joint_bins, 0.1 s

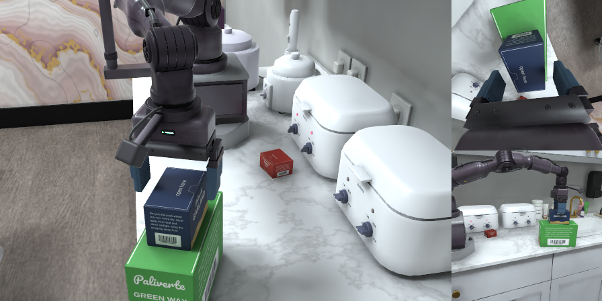R joints 36 69 63 55 123 -81 -146, 543 -106 199, 0 0 -100, -37 -93 0, 88. Camera 1072 -139 535, -86 16 -48, 18 98 0

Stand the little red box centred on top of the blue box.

133 117 129 142 135 129 131 240
